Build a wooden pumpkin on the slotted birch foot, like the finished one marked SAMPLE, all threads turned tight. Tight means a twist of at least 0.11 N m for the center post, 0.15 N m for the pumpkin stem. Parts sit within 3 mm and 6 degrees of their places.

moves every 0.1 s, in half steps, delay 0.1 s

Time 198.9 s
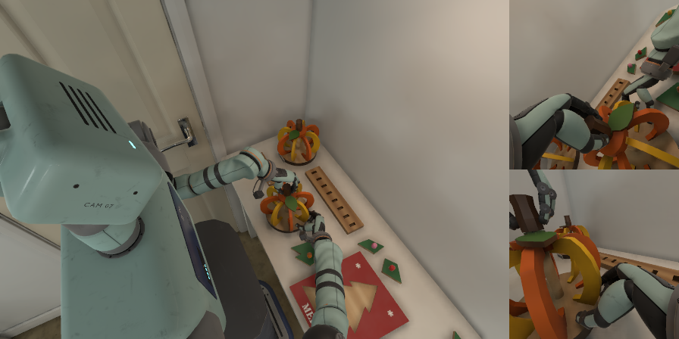C554 R519729357440560552565500576028t511512605i512567605m506537562e515666256 L506697368505600500403505476020t513478604i520446606m506445605e413680363

hold
R501502498t493501499 L502498501500508500500t501489497i499508498m500505498
R502506497 L502498501502528501500t500497500i500502500m500501500
R501510496500500497500 L500498500503556502500t500499500i499500500m500500501
Rt492502499 L500500500503586502500t499499500i499500500m500501500
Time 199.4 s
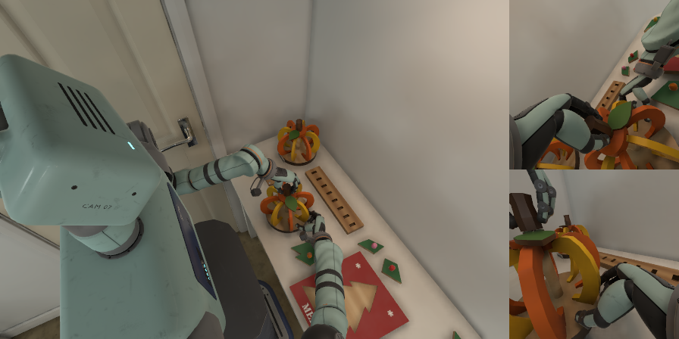C554 R519729357440561552565500576028t514512604i513567606m506537562e515666257 L506697368504600501400504499022t514479605i520445606m506444606e412677372

L500500503502606504500i500501500m500501500e521440616
L502498504502612504500m500501499
Rt490501499i499500500 L503498502500614503500e562444579
Rt490502499 L503496502499614504500t499498499i500502499
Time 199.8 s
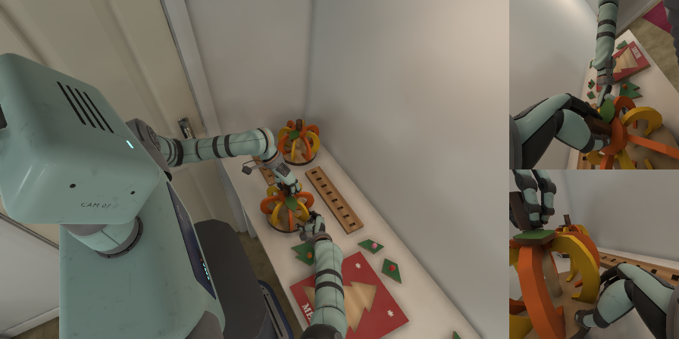C554 R519730357440561552565500576028t514511604i514566606m506537562e515666257 L506697368502600501432501573023t513479605i521444607m506444605e420664394

Ri498500500 L502496501499614504500t499498499e592458539
L500496500500614503500i499504499
Rt489503499 L500496500500614500500t500498500
L500496500500614500500i499506498m500502499e599462504
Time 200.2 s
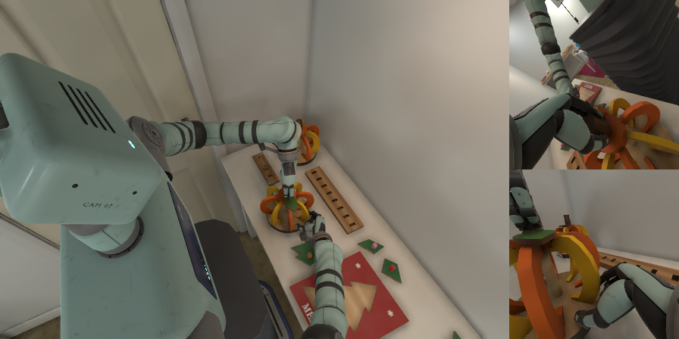C554 R519729357440561552565500576028t514511604i513566606m506537562e515666257 L506697368501600500512500599022t513478604i520443606m506444605e441655401

L500496500500608503500t501493499i499508498m499504499
Ri498501499 L502496501502586501500t501489497i499510497m499506498
L500494503500558500500i499509498
Rt488503498 L500496503500528500500t501491498i499509498m500504499
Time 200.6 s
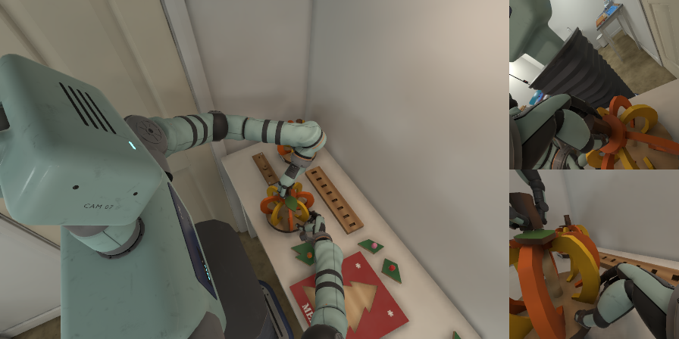C554 R519729357440561552565500576028t514512604i513567605m506537562e515666257 L506697368500600500570500572020t512477604i521444606m505445605e455649400

Rt488503499i498500500 Lt501493498i499508498
L499496502500502500500t501494499m500503499
Lt501495499i499507498
Rt488503498 L500498500t501496499m500502499
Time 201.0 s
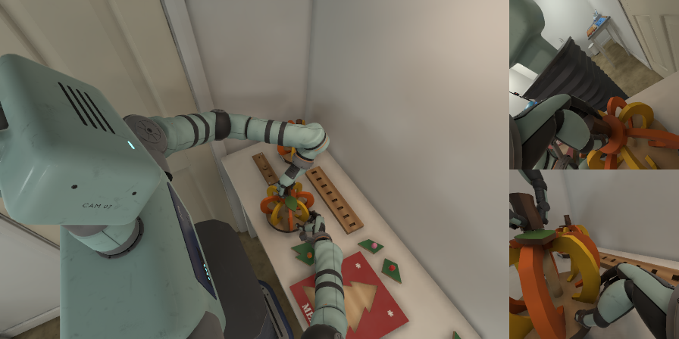C554 R519729357440561552565500576027t514512605i513567605m506537562e515666257 L506697368500600499573500569020t512478604i521444606m505445605e456648400

Lt501495499
Rt487502498i498499500
hold
L500498500
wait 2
Rt487503499
Lt501495499i499505499
L502496501500498500500t501498500i500502500m500501500
R498508496 L502494501500494500500t500501500i500499500m500499500
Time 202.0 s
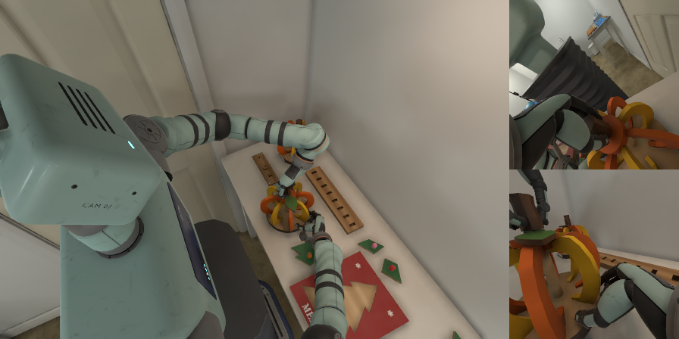C554 R519729357440561552565500576027t513512605i512567605m506537562e515666257 L506697368500600500572500569021t512478604i521444606m505445605e456649400

Rt488503498 L500496503500476500500m500499500
Ri499499500 L499496502500454500500t500502500i500499500m500498500
L498496499500428500500t500503500i500498500m500498500
L498498499500402500500t500505500i500495500m500496500e422534505
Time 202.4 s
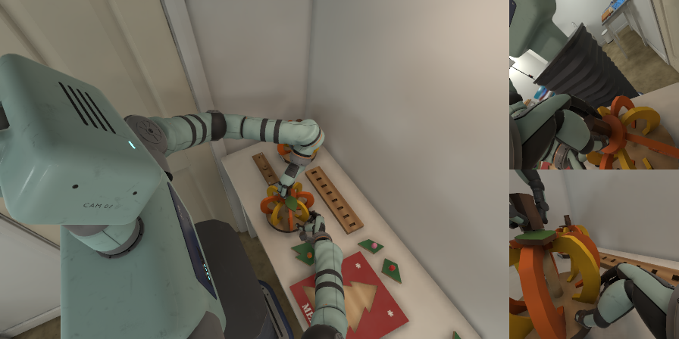C554 R519729357440561552565500576028t513512604i512567605m506537562e515666256 L506697368500600500544500590025t512480604i521442606m505442605e449651401

Rt488503499 L497498500500390500500i499495499m500496500
L497498500500390500500t501502500i499497499
L498498499500388500500t501501500e405536482
L498498499500388500500
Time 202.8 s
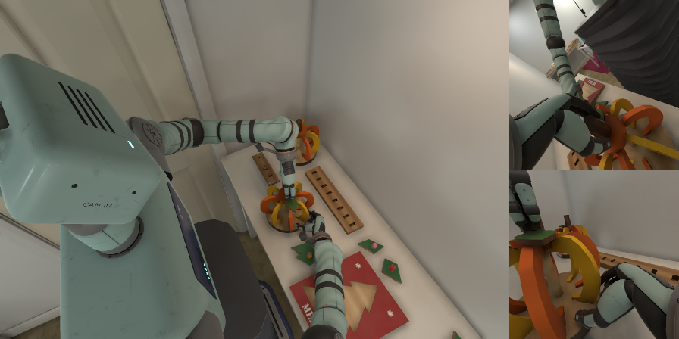C554 R519729357440561552565500576027t513512605i512567605m506537562e515666256 L506697368499600500461499592033t512483604i520437605m505438605e429659400

L500500497501388498500e420538463
L500500497501388498500e434546445
Rt489502499 L501498496500390497500e453554427
L501498496500388497500t500498500i500502500m500502500e473562405
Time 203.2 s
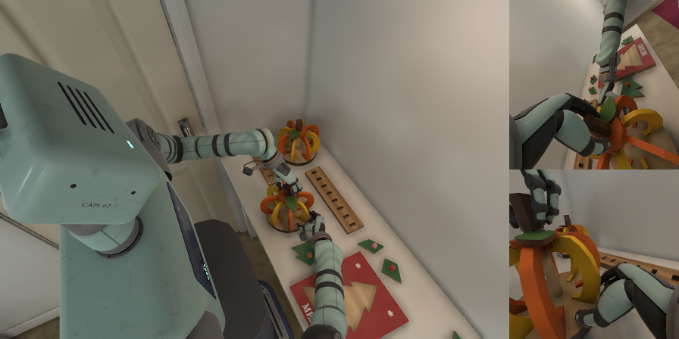C554 R519729357440561552565500576027t513512605i512567605m506537562e515666256 L506697368500600500405500530033t513483604i520437605m505438605e415668388

L501498496500388500500t500495500i500505500m500505500
Ri499498500 L502496497502390501500t500495500i500505500m500505500e518562364
L501496498503406500500t500495500i500505500m500505500
L500498497503432500500t500499500i500501500m500501500e527524414
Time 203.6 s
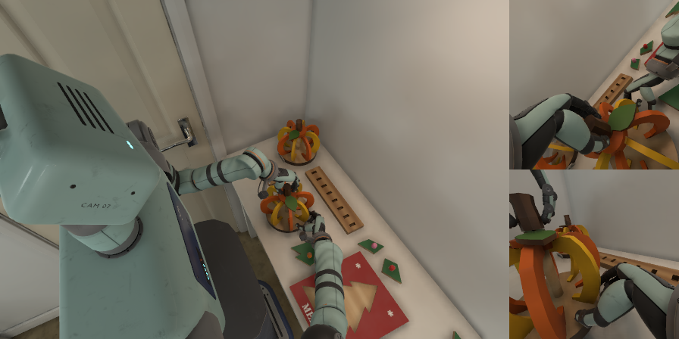C554 R519729357440561552565500576027t513513605i512567605m506537562e515666257 L506697368500600499412500452024t513479605i520442605m505443606e417681362

Ri500498500 L500500497502480501500t501495499i499503499m500503499
Rt490501498 L501500498502530501500t501490498i499505499m500505498e489486553
L502498501502574501500t501491498
Ri499497500 L500498500500602500500
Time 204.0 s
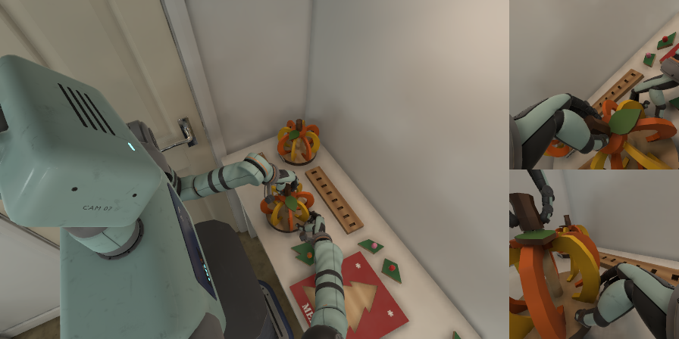C554 R519729357440561552565500576027t514512604i513567605m506537562e515666256 L506697368500600501405500467021t513478604i520444605m505443605e415678371

Rt489501499 L499498502499614502500t500490497m500505498e489420647
R500508497498498499500 L500498503499618502500t500489497i500504499m500506498
R500508497 L502498501497616500500i499505499e533424594
Rt490501499 L502498501497614500500t499490497i499505498e553444562
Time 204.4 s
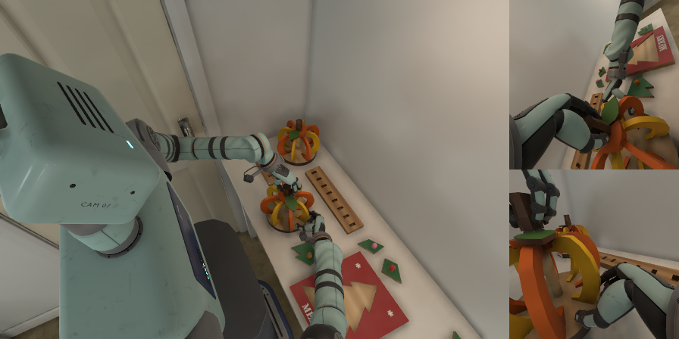C554 R519729357440561552565500576027t513512604i513566606m506537562e515666257 L505697368500600501414499552020t514476604i520444605m505443605e417661397

L502498501497616500500
L503496500499618502500e589468526
L503496500499618502500
Ri498499500 L503496500499618502500
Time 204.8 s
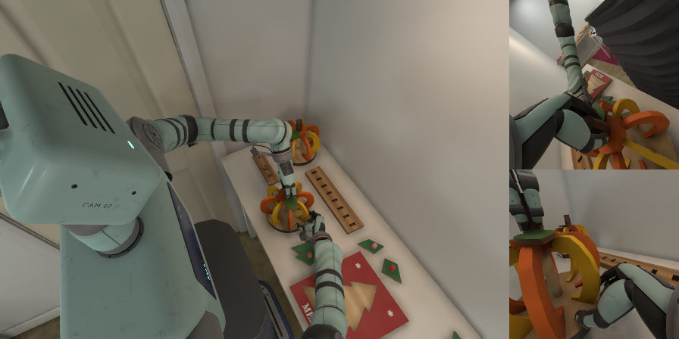C554 R519729357440561552565500576027t514511604i513566606m506537562e515666256 L506697368500600500486500599020t514476604i520444605m505443605e435653404

L504496498500618500500
L502496497500616500500
L501496498500598500500
Rt490502499 L501496498500572500500t498490497e555484482
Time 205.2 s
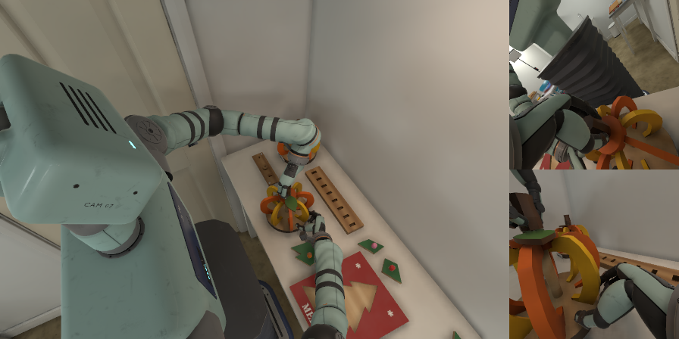C554 R519729357440561552565500576028t513511604i513566606m506537562e515666256 L506697368500600500564500577020t514476604i520444605m505443605e454646403

Ri498500499 L501496498502542501500
Lt497492498i500504500
Rt490503500 Lt497494499i500502500m500505499
Ri498500500 L501496498500500500500m500505498
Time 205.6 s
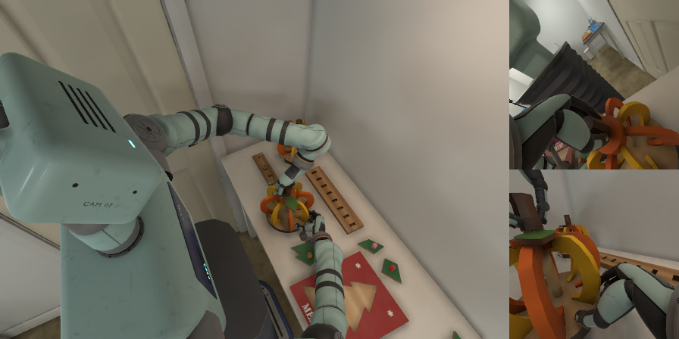C554 R519729357440561552565500576027t513512604i513566605m506537562e515666257 L506697368500600500577500564021t513477604i520444605m505443605e458645401

Lt498495498m500504498
Rt490502499 L500496497500498500500t499498499i500501499m500502499
L500496497500494500500t501500500i500499500m500499500
L501496498500478500500t500501500
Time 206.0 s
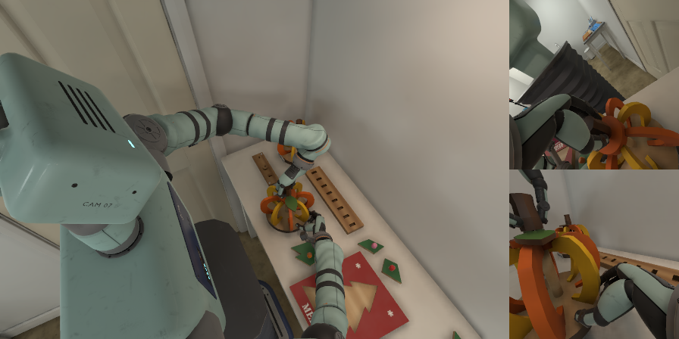C554 R519729357439561551565500576027t514512605i513566605m506537562e515666257 L506697368500600500576500565023t513478604i520444605m505443605e458645401

L500496500500458500500t500501500i500498500m500498500
L498498499500430500500t500502500i500498500m500498500
L498500499500406500500t500503500i500496500m500496500e426530510
Rt491502499 L499498502500398500500t500503500m500497500
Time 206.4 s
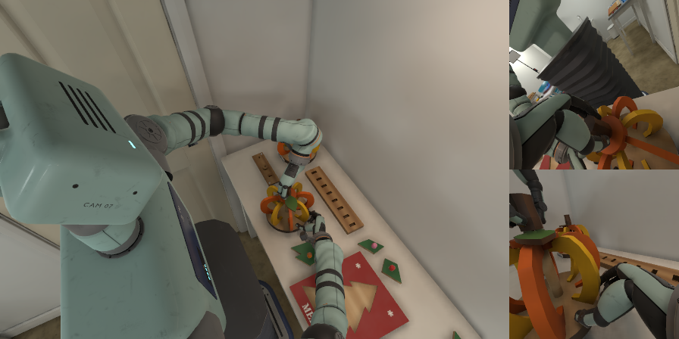C554 R519729357439561552565500576027t514512605i513566605m506537562e515666257 L506697368500600500534500594028t513481604i520441605m505440605e447649403

L499498502500394500500i500498500
L498498499501394498500e407528498
Ri498501501 L498498499500394497500t500501500
L498500499498394499500
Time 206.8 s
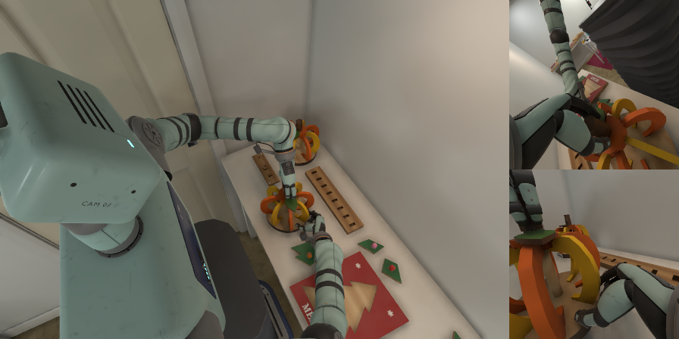C554 R519729357440561552565500576027t514512605i513566605m506537562e515666257 L506697368500600501454499589032t513482604i520439605m505438605e427655403

L498500499500396500500i500499500e430532473
Rt491501499i498501500 L500498497500396500500
L501498498501394498500e457556438
L502498497501394498500
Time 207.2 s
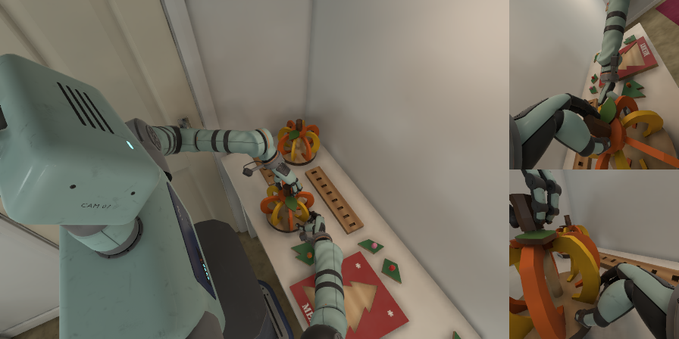C554 R519729357440561552565499576027t513512605i513566606m506537562e515666256 L506697368499600500404499529032t513483604i520438605m505438605e415663394

L501498498501392498500t500499500i500501500m500502500e493576393
Ri498501499 L501498498501392498500t500496500i500505500m500505500
L501498498502394501500
L501498498502412501500t500496500i500505500m501505500
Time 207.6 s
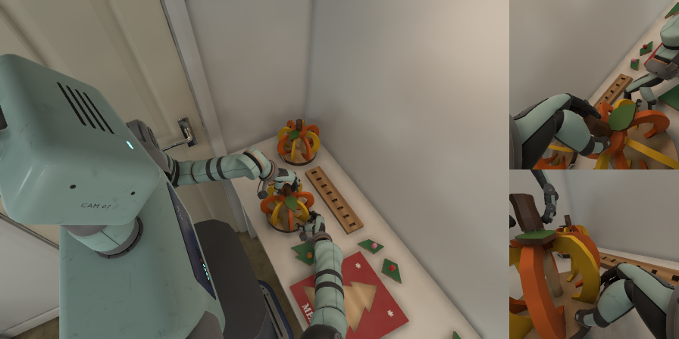C554 R519729357440561552565500576027t513513605i513567605m506537562e515666257 L506697368500600499414500450026t513480604i520441605m505442605e417679368

L500498497502436501500t500496500i500504500e533522416
Rt492500499 L500500497503482502500t500499500i499500500m500501500
L501500498502532501500t501495499i499502499m499503498
Rt491499499 L500500500500574500500t501490497i499505498m499506497e468464612
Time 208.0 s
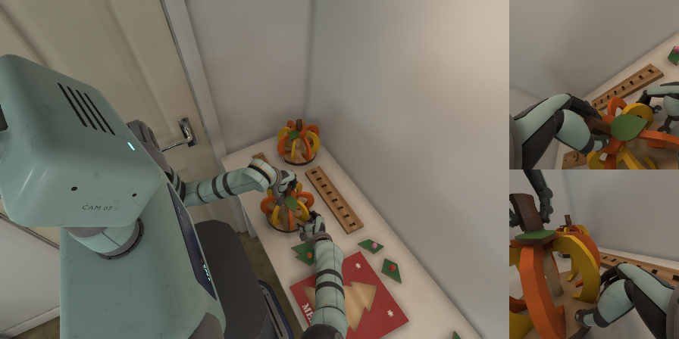C554 R519729357440561552565500576027t514513604i513567605m506537562e515666257 L506697368500600500422500437023t513479604i520443605m505443605e419680363

L499498502500602500500t501488497i499506499m500507498
L499498502500614500500i499506499m500507498
Ri498500500 L500498503500616500500
L502498501499616502500e518414603
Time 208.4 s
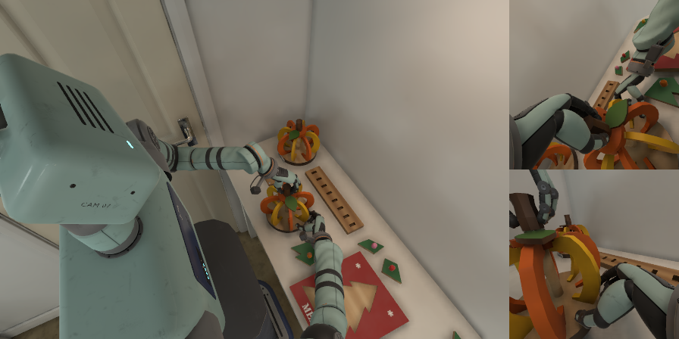C554 R519729357440561552565500576027t513512604i513567605m506537562e515666257 L506697368500600501401500515020t514477604i519444605m505444605e414664394

L502498501499616502500t499489497i500505499
L502498501499616502500e557446550
L502498501497616500500
L502498501497618500500e587476512
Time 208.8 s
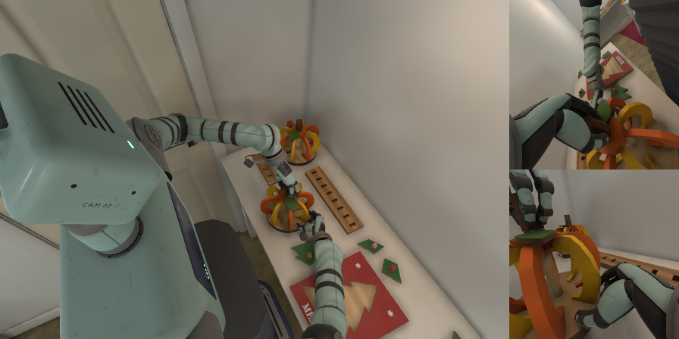C554 R519729357440561552565500576027t513512604i513566605m506537562e515666257 L506697368500600501449500586020t514477604i520445605m505444605e426651406

L503496500499618502500
L503496500499618502500
L503498500500618500500
Rt492500500 L502496497500618500500
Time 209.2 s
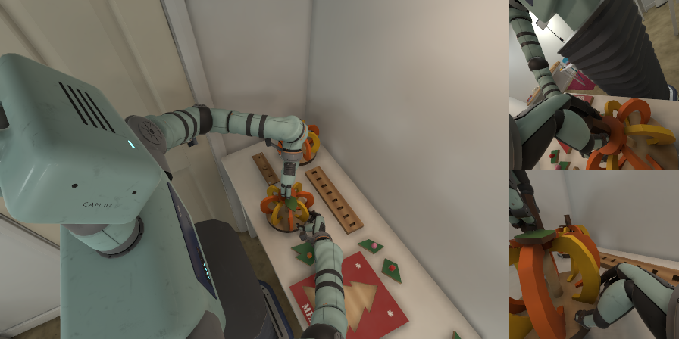C554 R519729357440561552565500576027t513512604i513566605m506537562e515666257 L506697369501600500535500594020t514477604i520445605m505444605e447646405

L502496497502616501500
L501496498502598501500
Ri497501501 L500496497502574501500
L500496497500544500500t498489497
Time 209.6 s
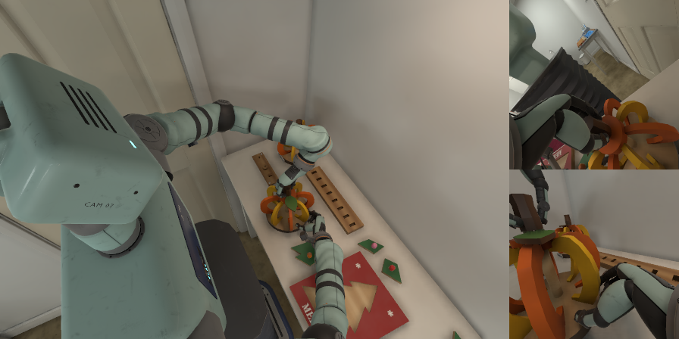C554 R519729357440561552565500576027t514512605i513566605m506537562e515666257 L506697368500600500589500546020t514477604i520445605m505444605e462641401

L501496498
Ri497502500 Lt497491498i499504499m500506498
Lt497494498i499503499m500504498
Lt498493498
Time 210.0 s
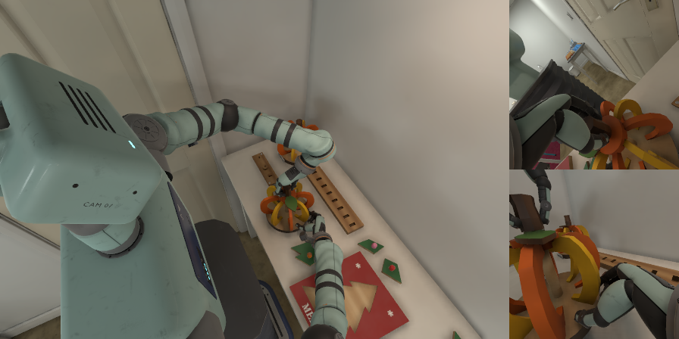C554 R519729357440561552565499576027t513512605i513566606m506537562e515666256 L506697368500600499591500540020t513477604i520445605m505444605e463641401

Ri497503499
Lt499496499i500502499m500503499
L500496497501496498500t500499500i500501500m500501500
L500496497501486498500t500501500i500499500m500499500
Rt492500499i498503500 L498496499500466500500t500501500i500498500m500498500
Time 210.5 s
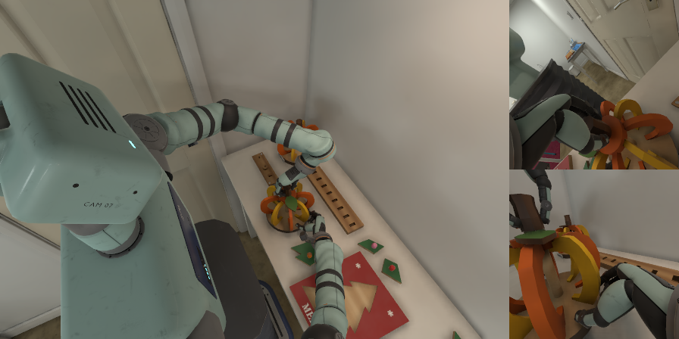C554 R519729357440561552565500576027t513512605i512566605m506537562e515666257 L506697368501600500590500543022t513478604i520444605m505443605e462641401

L500498500499440502500t500502500i500498500m500498500
L500498500500412500500t500502500i500497500m500497500
L499498502500392500500t500504500i500496500m500497500
L499498502500386500500t500503500e407526521
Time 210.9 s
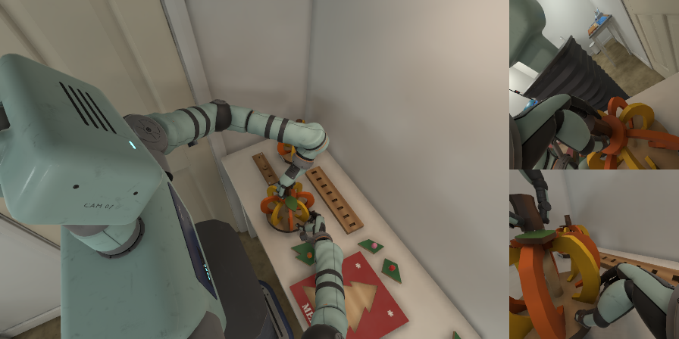C554 R519729357440561552565499576027t514512604i513566605m506537562e515666256 L506697368500600500555500584027t513481604i520441605m505440605e451644405

L499500502500386500500m500498500
L497500500500384500500
L498498499498384499500e402518505
L498498499500386497500
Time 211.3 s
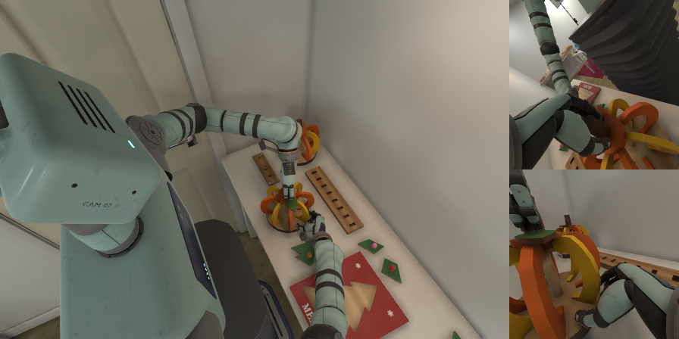C554 R519729357440561552565499576027t513512604i513566605m506537562e515666256 L506697368499600501470499595032t513483604i520438605m505438605e430649408

L498498499501386498500e421524484
L500498497501386498500
L501498496500386497500e452564442
L501498496500386497500
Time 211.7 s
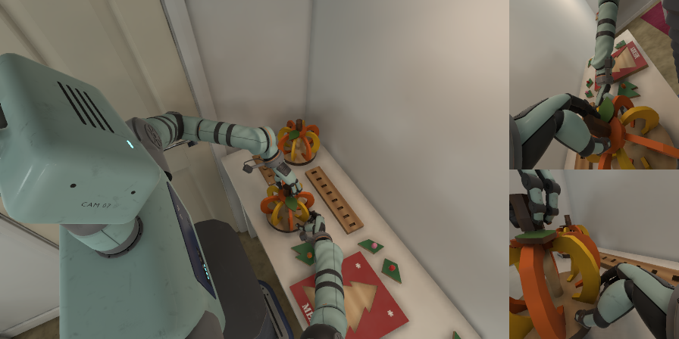C554 R519729357440561552565499576027t513512604i513567605m506537562e515666257 L506697368499600500407499538032t513483604i520438605m505438605e416657400

L501498498501384498500t500495500i500504500m501504500
L503498500503382500500m501505500e517598366
Rt492499500 L503496500503392500500i500504500m500505500
L501496498503414500500t500496500i500504500m500505500
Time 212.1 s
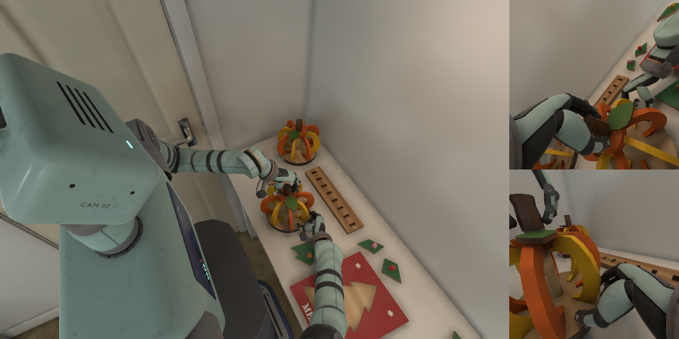C554 R519729357440561552565499576027t513512604i513567605m506537562e515666257 L506697368500600499412500453025t513479604i520441605m506442605e418677374

L500498497502452501500i500501500m500501500
L498498499502506501500t501492498i499503499m500503498e500496510
Rt492498499 L499500502502552501500t502488496i499505498m499506497e479468585
L500500503502588501500t501489497
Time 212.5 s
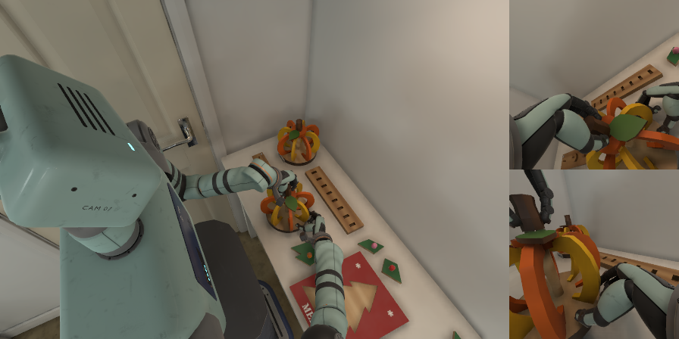C554 R519729357440561552565500576027t514513605i513567605m506537562e515666257 L506697368500600500422500438022t513477604i520443605m505442605e418677374

L499498502500610500500t500489497i499506499m500508498
Rt492498500 L499496502499616502500t499489497m500507498
L500498503499616502500
Rt492498500 L502498501497616500500t498489497e530412579
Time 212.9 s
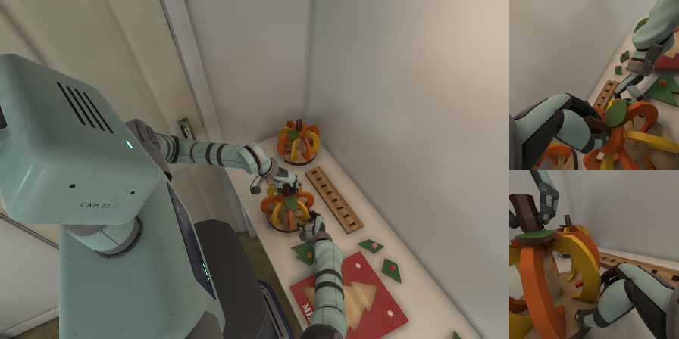C554 R519729357440561552565499576027t514512605i513567605m506537562e515666256 L506697368499600501401499515020t514476604i520444605m505443605e416656401

L500496503497616500500
L502496504497616500500e565460531
L503498502497616500500
Rt492497499 L503496500498618499500
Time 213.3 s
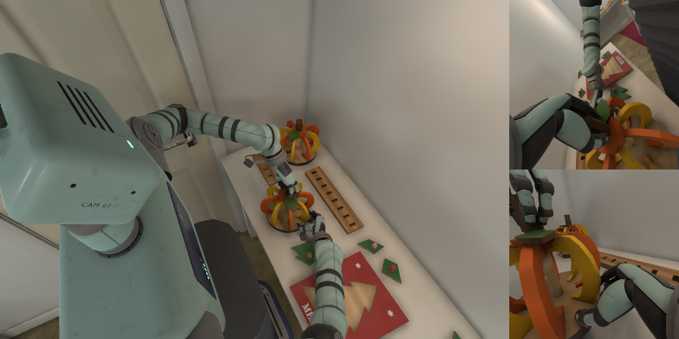C554 R519729357440561552565500576027t514512605i513567605m506537562e515666256 L505697368500600501449499586020t514476604i520444605m505443605e429647409

L503496500500618500500
L504496498499618502500
L502496497502618501500
L502496497502618501500
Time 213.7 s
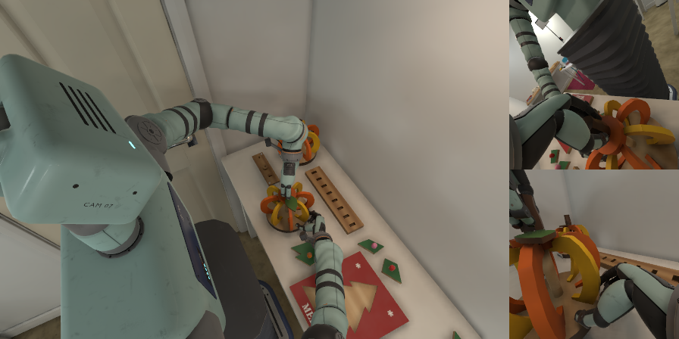C554 R519729357440561552565500576027t514512604i513566605m506537562e515666256 L506697369500600500535500594020t514476604i520444605m505443605e451643407

L502496497500608500500
L502496497500586500500t497489497
L501496496502558501500
L500496497502530501500
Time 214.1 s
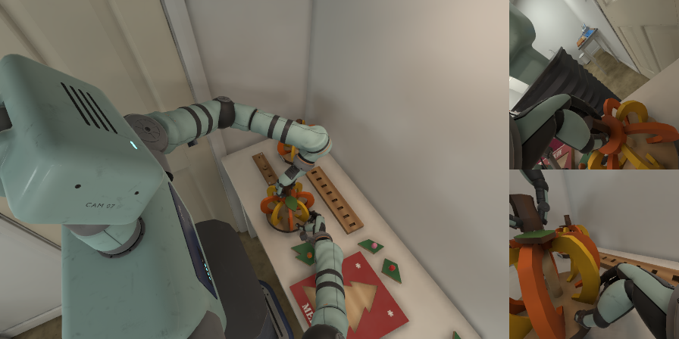C554 R519729357440561552565500576027t514511604i513566605m506537562e515666256 L506697369500600499588500548020t513476604i520445605m505443605e463639402

hold
Ri497504499 Lt498491497i500503499m501506498
Lt498492498i500502499m501505498
Ri497504500 Lt499495499i500501500m500503499
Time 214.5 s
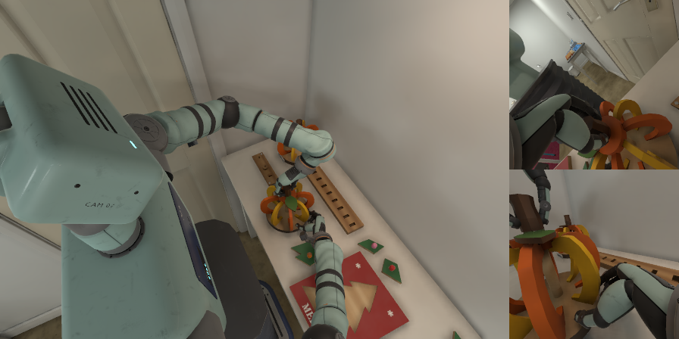C554 R519729357440561552565500576028t514512604i513566605m506537562e515666256 L506697369500600500591500540020t512477604i520445605m505443605e464639402

Rt492499499 L501496496500496500500t500499500i499500500m499501500
L500496497500486500500t500501500i500499500m499499500e490508500
L501496498500466500500i500499500m500499500
Rt492499500i497504500 L501498498500440500500t500501500i500498500m500498500
